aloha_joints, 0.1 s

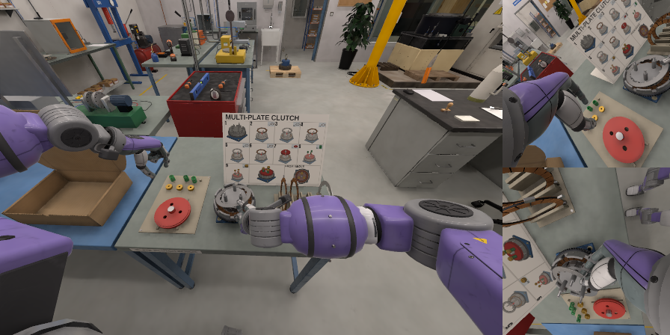R joints 70 17 -103 112 22 -65 -115, 374 128 959, 69 68 -25, -15 -21 -97, 0, tips 15 41 124, 23 53 124, 6 52 125, -10 43 55. L joints 49 98 -54 120 78 -40 17, 369 381 1072, 0 0 -100, -98 22 0, 22, tips 15 -21 125, 15 -72 126, 6 -43 74, -10 -40 66. Torso joints 539. Base. Head 14 45. Camera 83 19 1437, 69 17 -70, 24 -97 0
[0.847, 1.713, -0.947, 2.093, 1.368, -0.701, 0.298, 0.22, 0.015, -0.021, 0.125, 0.015, -0.072, 0.126, 0.006, -0.043, 0.074, -0.010, -0.040, 0.066, 1.221, 0.292, -1.798, 1.958, 0.377, -1.127, -2.002, 0.00, 0.015, 0.041, 0.124, 0.023, 0.053, 0.124, 0.006, 0.052, 0.125, -0.010, 0.043, 0.055, 0.539, 0.000, 0.000, 0.000, 0.240, 0.779]

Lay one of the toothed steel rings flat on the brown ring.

[0.847, 1.714, -0.948, 2.094, 1.368, -0.701, 0.298, 0.22, 0.015, -0.021, 0.124, 0.016, -0.073, 0.125, 0.006, -0.043, 0.074, -0.010, -0.040, 0.066, 1.221, 0.292, -1.798, 1.960, 0.376, -1.129, -2.001, 0.00, 0.014, 0.032, 0.124, 0.023, 0.052, 0.124, 0.006, 0.051, 0.125, -0.010, 0.043, 0.056, 0.539, 0.000, 0.000, 0.000, 0.240, 0.779]
